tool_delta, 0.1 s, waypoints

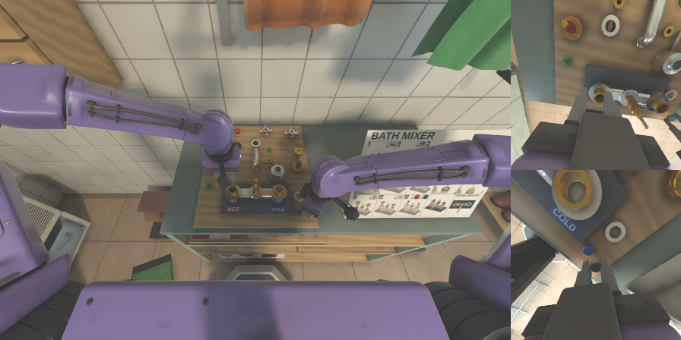R 168 570 218, 0 100 1, 54 0 84, 20. L -88 506 296, 0 100 0, 100 0 0, 31. Base. Head 0 57. Camera 629, 0 84 54, 100 0 0

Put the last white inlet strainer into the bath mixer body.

R519498468501499527488 L540473480500500498500 B500500499
